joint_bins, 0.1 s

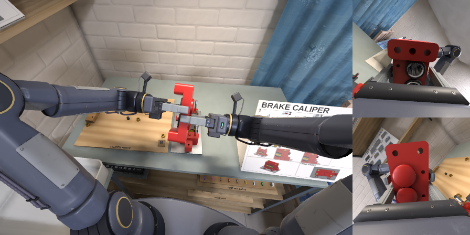R joints -32 24 -27 123 90 78 -97, 364 51 1079, 0 100 0, 71 0 -70, 82. L joints 25 17 21 117 68 77 -85, 380 54 1100, -1 -100 1, -71 1 71, 96. Torso joints 453. Base. Head 12 50. Camera 48 16 1461, 62 13 -77, 20 -98 0

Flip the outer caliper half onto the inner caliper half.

126 124 125 126 121 121 139 166 132 125 125 126 123 133 132 222 128 128 128 128 128 128
